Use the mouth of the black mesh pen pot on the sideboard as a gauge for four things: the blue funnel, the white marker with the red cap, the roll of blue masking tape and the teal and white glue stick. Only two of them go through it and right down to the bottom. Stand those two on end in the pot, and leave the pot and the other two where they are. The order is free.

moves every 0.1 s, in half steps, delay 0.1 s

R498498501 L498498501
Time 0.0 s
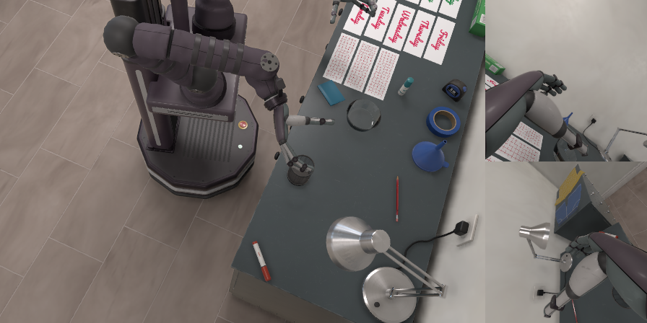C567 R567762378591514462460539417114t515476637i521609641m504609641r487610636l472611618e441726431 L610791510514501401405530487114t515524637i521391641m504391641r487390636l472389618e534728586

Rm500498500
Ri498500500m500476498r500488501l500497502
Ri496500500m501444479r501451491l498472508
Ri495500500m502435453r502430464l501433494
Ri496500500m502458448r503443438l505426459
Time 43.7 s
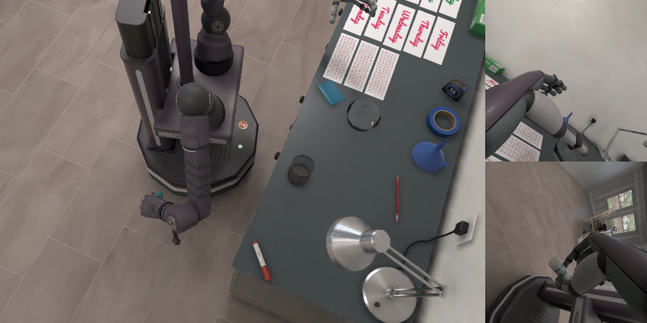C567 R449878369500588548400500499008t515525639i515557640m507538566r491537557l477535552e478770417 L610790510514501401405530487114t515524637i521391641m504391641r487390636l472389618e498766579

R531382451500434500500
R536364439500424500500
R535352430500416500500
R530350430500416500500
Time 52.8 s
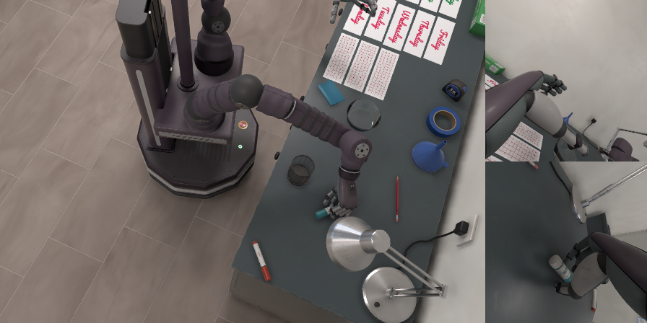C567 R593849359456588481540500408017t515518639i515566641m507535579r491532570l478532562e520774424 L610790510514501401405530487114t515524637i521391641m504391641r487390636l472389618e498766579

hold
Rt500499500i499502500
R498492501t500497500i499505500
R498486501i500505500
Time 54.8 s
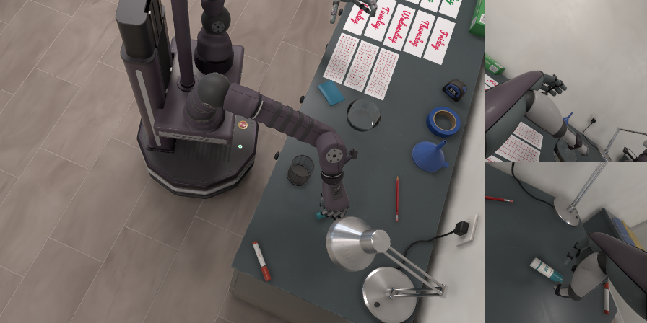C567 R588836357494600497540500408022t515515639i515570641m507535579r491532570l478532562e496769421 L610791510514501401405530487114t515524637i521391641m504391641r487390636l472389618e498766579

R467494485520500453500
R466496486519500454500
R468498486519500454500
R468502486520500455500
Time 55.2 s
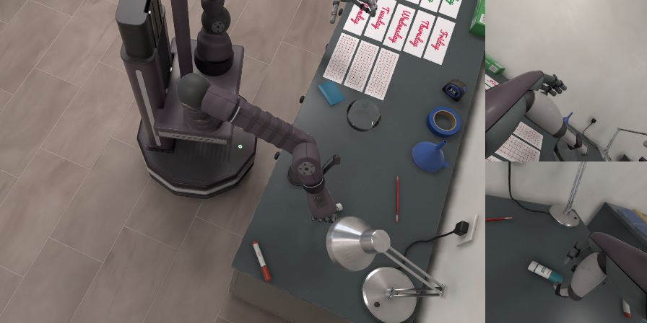C567 R584836355523597510540500408022t515515639i515570641m507535579r491532570l478532562e479768420 L610790510514501401405530487114t515524637i521391641m504391641r487390636l472389618e498766579

R467504485522500454500
R467506485522500454500e437512492
R468508486519500454500e437518484
R469512488519500454500
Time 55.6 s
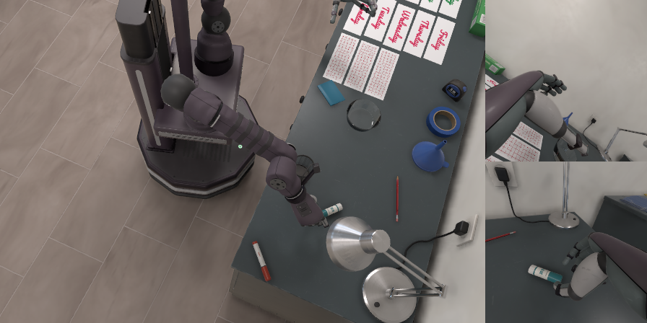C567 R581836353545587520540500409022t515515639i515570641m507535579r491532570l478532562e472769419 L610790510514501401405530487114t515524637i521391641m504391641r487390636l472389618e498766579

R471514487520500455500
R474516488519500458500
R480520491515500467500
R487522494510500478500
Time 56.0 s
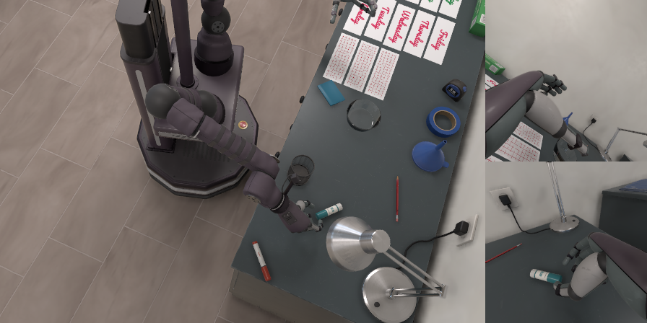C567 R577838351566569529541500409022t515515639i515570641m507535579r491532570l478532562e458776413 L610790510514501401405530487114t515524637i521391641m504391641r487390636l472389618e498766579

R493518497506500487500
R497512499
R499506503
hold
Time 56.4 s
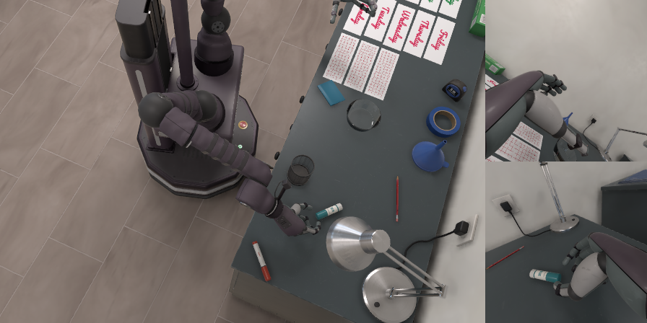C567 R577841351570564531541500409022t515515639i515570641m507535579r491532570l478532562e456779410 L610790510514501401405530487114t515524637i521391641m504391641r487390636l472389618e498766579

hold
hold
R505508504i500499500
R510518505t501504500i501495499
R517528509t500503500i500497500
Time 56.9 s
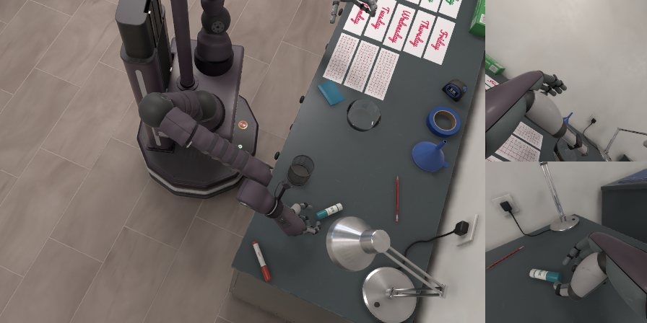C567 R577842351570564531541500409022t515515639i515569641m507535579r491532570l478532562e457778410 L610790510514501401405530487114t515524637i521391641m504391641r487390636l472389618e498766579

R520530509498502501500t501505500i501495499m500500499r500500499
R520528509t500499500i500501500m500500501r500500501
R517526509t500499500i500501500r500500501
R511518507
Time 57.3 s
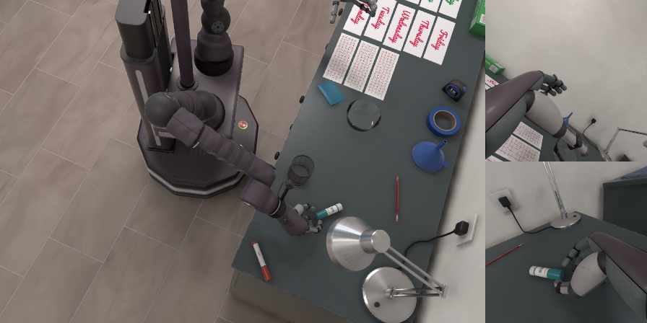C567 R580847352570565531540500408017t515518639i515566640m507535580r491532570l478532562e462776410 L610790510514501401405530487114t515524637i521391641m504391641r487390636l472389618e498766579

R508512505
hold
hold
hold
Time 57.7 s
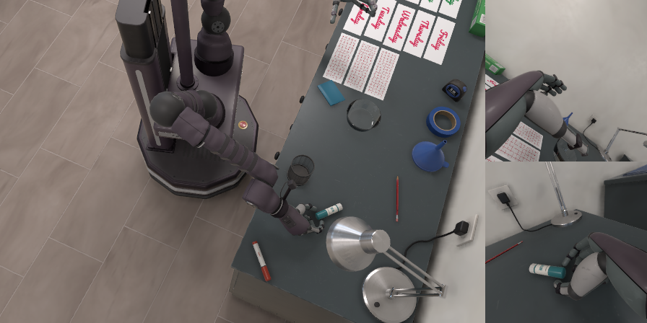C567 R582849353570565530540500408018t515517639i515566640m507535580r491532571l478532562e464776409 L610790510514501401405530487114t515524637i521391641m504391641r487390636l472389618e498766579

R498498501
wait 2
Rt500505500i500496500
hold
Ri500496500
Rt500504500i500496500
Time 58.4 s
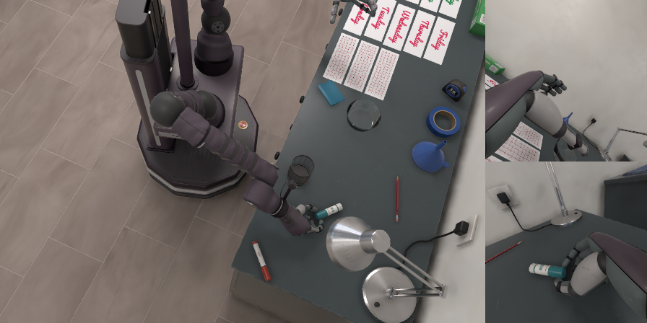C567 R582849353570565530540500408010t515523639i515561640m507535580r491532571l478532562e464776409 L610790510514501401405530487114t515524637i521391641m504391641r487390636l472389618e498766579

hold
Rt500503500i500496500
Rt499500500i500499500
Rt500505499i500495498m500501498r500500498l500500499
Rt501510498i501490497m500500496r500500496l500500497
Rt501512497i501488496m500500496
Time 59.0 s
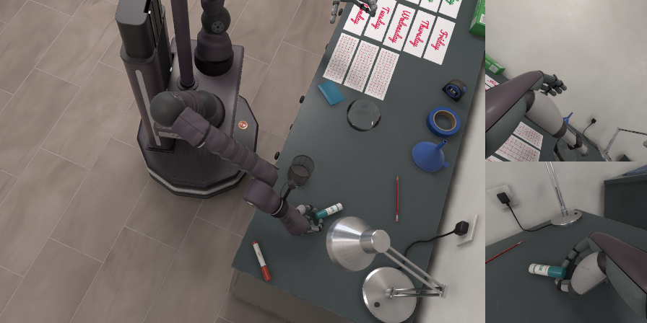C567 R582849353570565530540500408008t515524639i515560640m507535580r491532570l478532562e464776409 L610790510514501401405530487114t515524637i521391641m504391641r487390636l472389618e498766579

Rm500500496r500500496l500501497
Rt501513497i501488496m500500496r500501496l500501497
Rm500500496l500501497
Rm500500496r500501497l500501497
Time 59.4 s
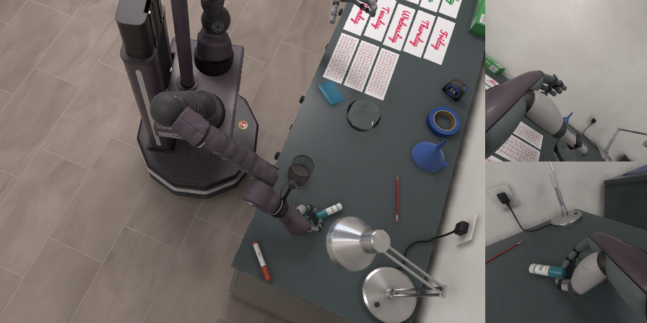C567 R582849353570565530540500408006t515525639i515559640m507535573r491533564l478533557e464776409 L610790510514501401405530487114t515524637i521391641m504391641r487390636l472389618e498766579

Rm500500496r500501497l500501497
hold
R498496501m500501497r500501497l500501498
R498488501
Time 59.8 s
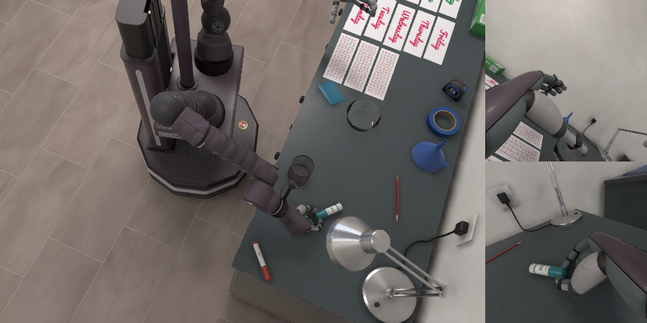C567 R582849353570565530540500408006t515525639i515559640m507535569r491534560l478534554e464776409 L610790510514501401405530487114t515524637i521391641m504391641r487390636l472389618e498766579

R498478501
R499462503497498502500m500502498r500502499l499501499
R500452504493496504500
R500444504485490509500
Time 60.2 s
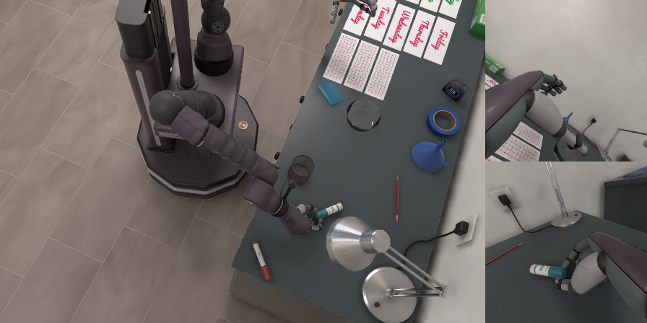C567 R582845353569565530540499408007t515525639i515559640m507537566r491536558l477535552e463775411 L610790510514501401405530487114t515524637i521391641m504391641r487390636l472389618e498766579

R500442507479486515500
R501438509472482519500
R500440512468480521500
R500440512467478522500
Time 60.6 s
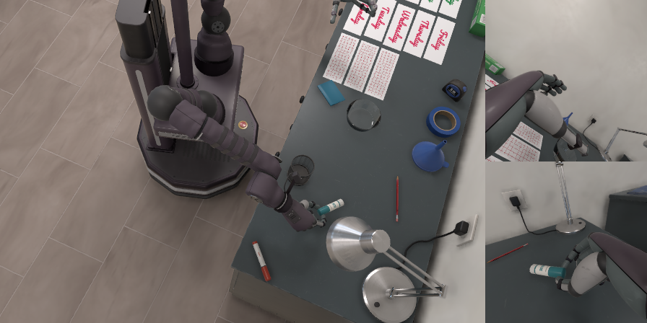C567 R581837354563573527546493412008t515525639i515559640m507538565r491537558l477536552e462774414 L610790510514501401405530487114t515524637i521391641m504391641r487390636l472389618e498766579

R499442514465478523500
R499440517465478523500e490500506
R499442522466478525500e489500504
R498442524466478525500e489502502
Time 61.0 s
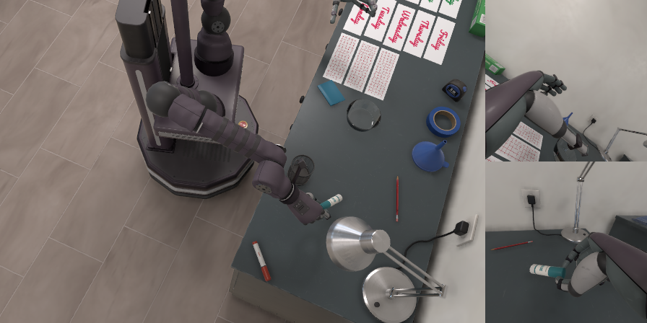C567 R581829355549585519558484421008t515525639i515559640m507538565r491537558l477536552e461773416 L610790510514501401405530487114t515524637i521391641m504391641r487390636l472389618e498766579

R498446527465478523500
R496448528465478523500
R493448530467478522500
R492450533468478524500
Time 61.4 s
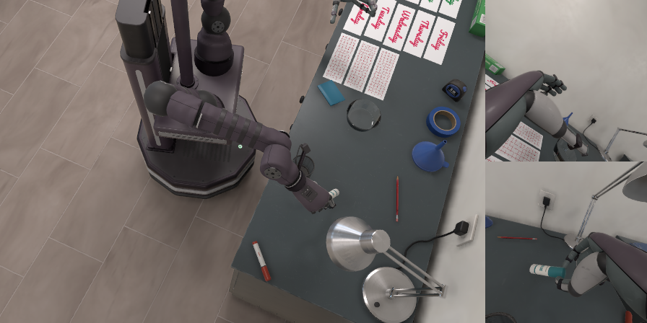C567 R580819359533594504572478434008t515525639i515559640m507538565r491537558l477536552e459774417 L610790510514501401405530487114t515524637i521391641m504391641r487390636l472389618e498766579

R491454536466478525500
R492456537466478525500
R492458540465478523500
R489460544465478523500
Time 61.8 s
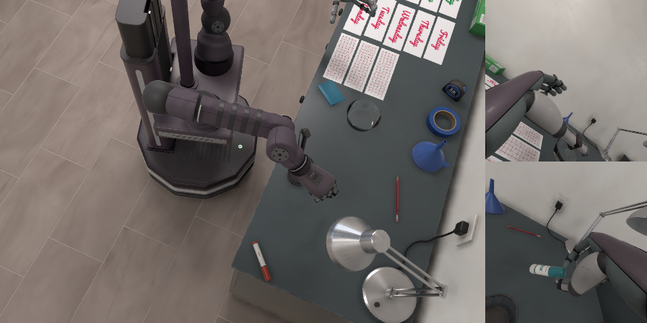C567 R578813363521597491581477447008t515525639i515559640m507538565r491537558l477536552e459774417 L610790510514501401405530487114t515524637i521391641m504391641r487390636l472389618e498766579

R487464545465478523500
R487468548466478525500
R485472549468478524500
R485476553468478524500
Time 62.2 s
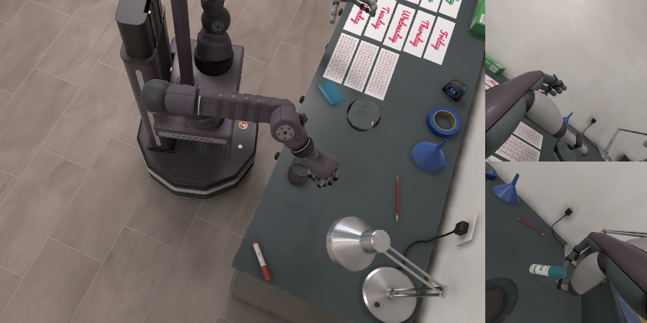C567 R575806370509595471591480464008t515525639i515559640m507538565r491537558l477536552e457774418 L610790510514501401405530487114t515524637i521391641m504391641r487390636l472389618e498766579

R484478554465478523500t500512497
R484484554465478523500
R482488555466480525500
R482494555468480524500
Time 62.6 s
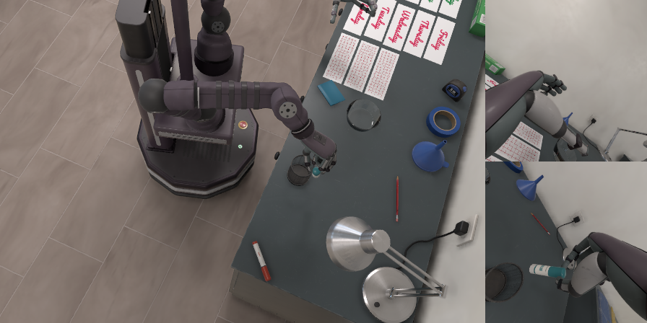C567 R572802378501588453597487479008t515525639i515559640m507538565r491537558l477536552e455774419 L610790510514501401405530487114t515524637i521391641m504391641r487390636l472389618e498766579

R482500555470480523500e492506495
R482506551474484518500
R484510543480488514500
R488510531489492509500
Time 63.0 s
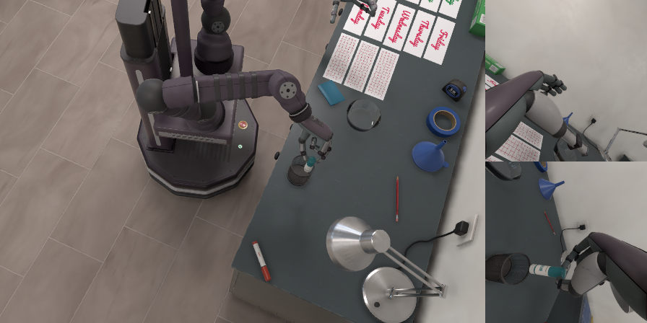C567 R569802386497579439600497491008t515525639i515559640m507538565r491537558l477536552e453775418 L610790510514501401405530487114t515524637i521391641m504391641r487390636l472389618e498766579

R492508519
hold
hold
hold
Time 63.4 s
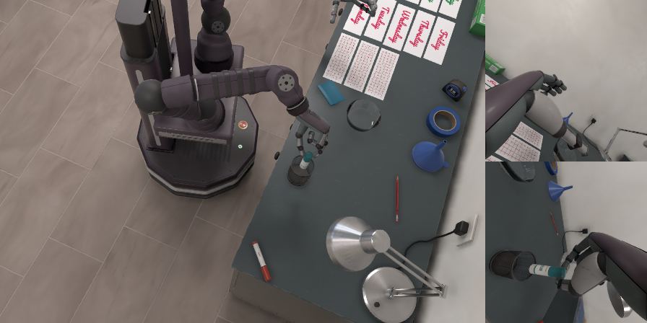C567 R568803389496577436600500494008t515525639i515559640m507538565r491537558l477536552e453775418 L610790510514501401405530487114t515524637i521391641m504391641r487390636l472389618e498766579

R498502501
R499506503
R499512503
R499520503
R499532503
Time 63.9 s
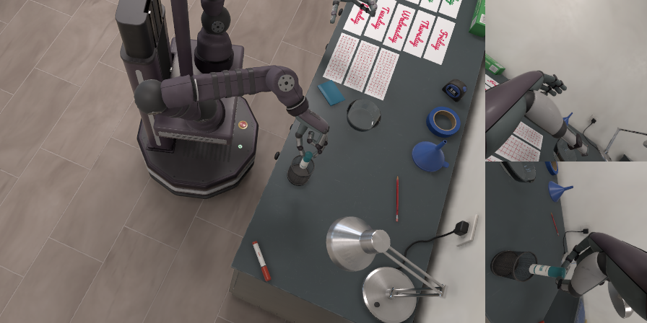C567 R568804389496577436600500494008t515525639i515559640m507538565r491537558l477536552e453775418 L610790510514501401405530487114t515524637i521391641m504391641r487390636l472389618e498766579

R498544501
R498560501502502499500
R498570501
R498574501
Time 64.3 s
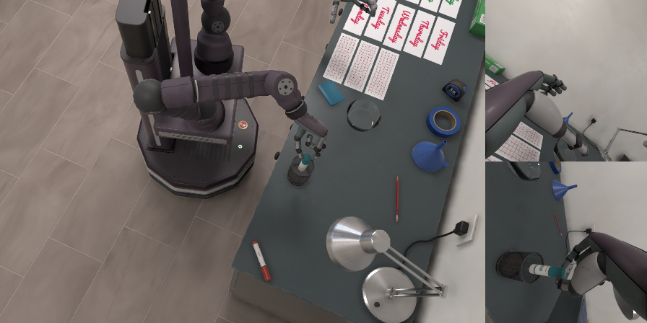C567 R568812390496577436600500493008t515525639i515559640m507538565r491537558l477536552e452776419 L610790510514501401405530487114t515524637i521391641m504391641r487390636l472389618e498766579

R498570501
R498562501
R498554501
R498544501
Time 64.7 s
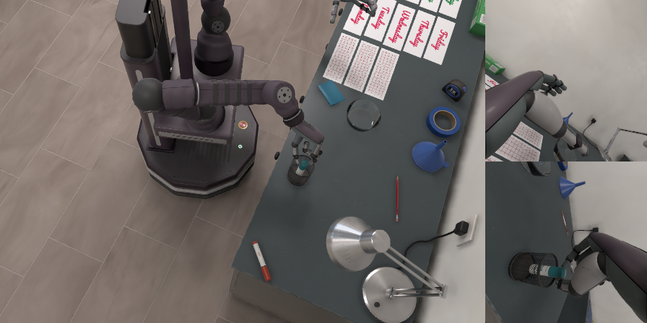C567 R568823390496577437600500493008t515525639i515559640m507538565r491537558l477536552e451775420 L610790510514501401405530487114t515524637i521391641m504391641r487390636l472389618e498766579

R498534501
R500522500
R500512500
hold
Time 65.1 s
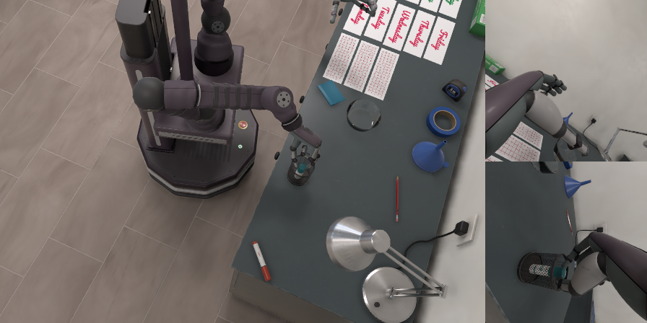C567 R568830390496577437600499493008t514526639i515559640m507538565r491537558l477536552e452775420 L610790510514501401405530487114t515524637i521391641m504391641r487390636l472389618e498766579

hold
hold
R500498500
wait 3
Rt501507499i501492498
Rt500501500i500499500
Rt500498500i500502500
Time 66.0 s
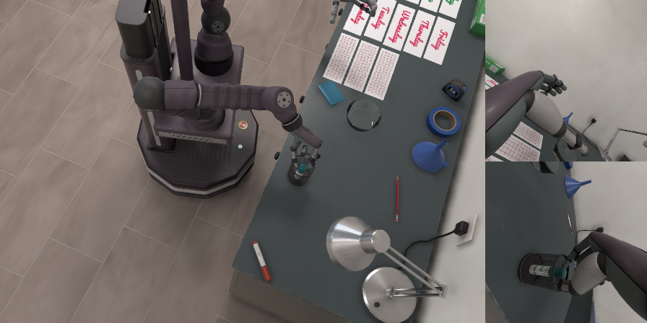C567 R568829390496577437600499493008t514525639i514559640m507538565r491537558l477536552e452775420 L610790510514501401405530487114t515524637i521391641m504391641r487390636l472389618e498766579

Rt500497500i500504500
hold
hold
R498500501
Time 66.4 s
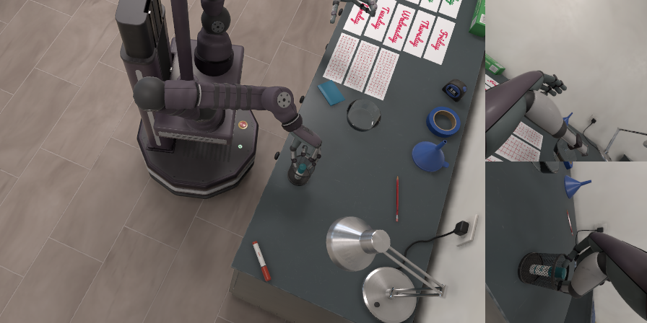C567 R568830390496577437600499493013t514522639i514562640m507538565r491537558l477536552e452775420 L610790510514501401405530487114t515524637i521391641m504391641r487390636l472389618e498766579

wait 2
Rt500499500
R497498499
R497492499
R496484498i500501500
R495468496
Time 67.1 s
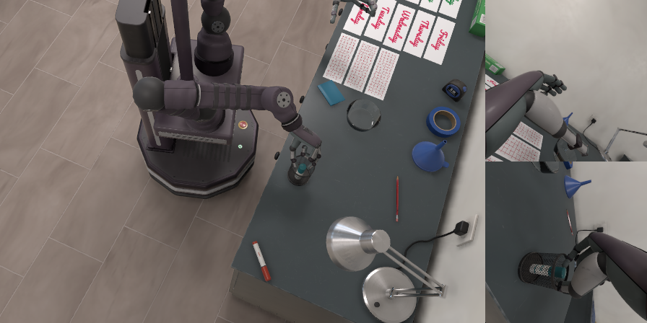C567 R568829390496577437600499493014t513522639i514563641m507538565r491537558l477536552e451775420 L610790510514501401405530487114t515524637i521391641m504391641r487390636l472389618e498766579

R490460487500498500500t501499500m500498506r500498505l501498504
R476460468500496500500m500497509r500498506l501498505
R460468445503492501500m500497509r500498506l501498506
R442480423505488501500i501500500m500500507r500498506l500499506
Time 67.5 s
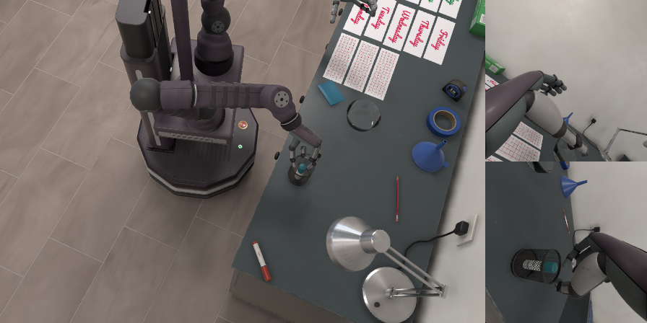C567 R565823385497578437600500495013t514521639i514564641m507535574r491534564l478533557e447777420 L610790510514501401405530487114t515524637i521391641m504391641r487390636l472389618e498766579

R434492409505484501500t501500500m500500505r500498505l500498505
R425504398507480500500r500499504l500499503e429556480
R422512393507478500500m500500502e432564473
R421520391508478502500e439568464
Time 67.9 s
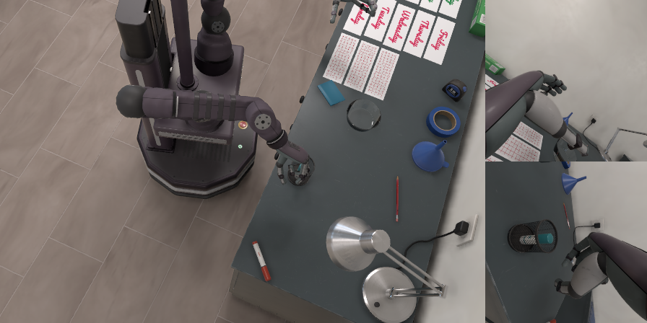C567 R554823369503580440600500505013t515521639i515563641m507535579r491533569l478532562e436786417 L610790510514501401405530487114t515524637i521391641m504391641r487390636l472389618e498766579

R422526390508478502500e448570461
R424530389508478502500e457574456
R425536391508478502500e464576452
R428542392508478502500e471578448
